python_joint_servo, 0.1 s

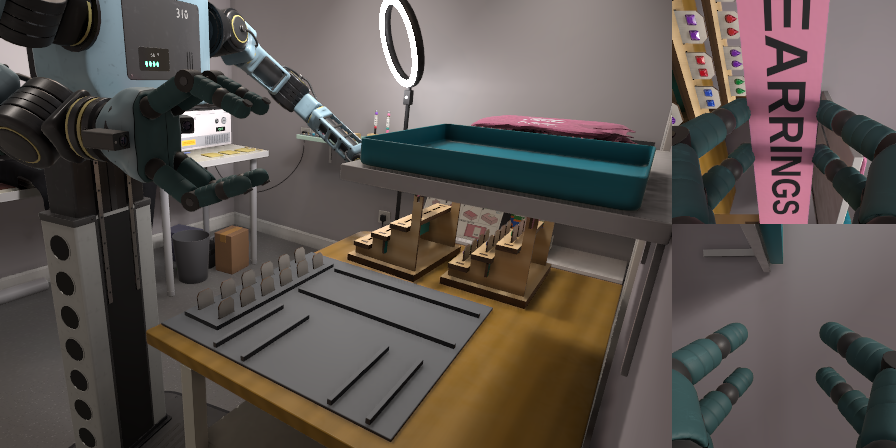R joints 53 96 -80 118 -64 -30 148, 552 -389 403, 99 14 -1, 1 0 100, 48, tips 18 -32 131, 19 32 131, -19 32 131, -19 -32 131. L joints 11 64 -44 79 -125 -33 9, 583 406 229, 97 -26 -1, 1 -1 100, 39, tips 18 27 130, 19 -28 131, -19 -28 131, -19 27 130. Torso joints 807. Base. Camera 785 -735 470, -36 88 -31, 92 40 5
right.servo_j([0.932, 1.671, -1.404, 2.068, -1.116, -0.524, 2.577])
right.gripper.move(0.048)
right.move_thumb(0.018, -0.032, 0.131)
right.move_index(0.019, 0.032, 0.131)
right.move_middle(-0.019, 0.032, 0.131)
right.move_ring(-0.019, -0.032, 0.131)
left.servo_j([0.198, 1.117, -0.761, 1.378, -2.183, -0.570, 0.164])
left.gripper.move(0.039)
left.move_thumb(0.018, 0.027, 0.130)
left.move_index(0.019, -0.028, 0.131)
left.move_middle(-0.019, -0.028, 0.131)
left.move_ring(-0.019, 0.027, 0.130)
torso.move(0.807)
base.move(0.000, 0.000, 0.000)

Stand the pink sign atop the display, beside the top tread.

right.move_middle(-0.019, 0.033, 0.131)
left.servo_j([0.202, 1.107, -0.767, 1.364, -2.192, -0.578, 0.166])
left.gripper.move(0.024)
left.move_thumb(0.018, -0.003, 0.117)
left.move_index(0.019, 0.019, 0.103)
left.move_middle(-0.019, 0.019, 0.103)
left.move_ring(-0.019, -0.018, 0.104)
